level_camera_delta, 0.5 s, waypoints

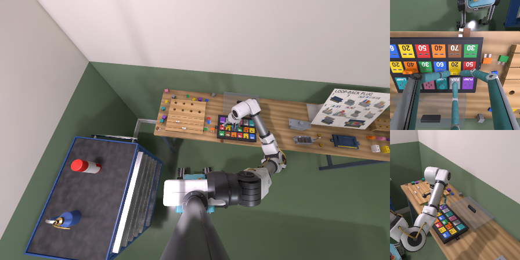R 254 1003 432, 1 99 14, -80 -7 59, 29, tips 0 -20 199, 18 11 199, -18 10 199. Base. Camera 1082, 0 93 36, 100 0 0

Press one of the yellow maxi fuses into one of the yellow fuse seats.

R500507500500500500487t500506500i494495500m507496500 B500500500
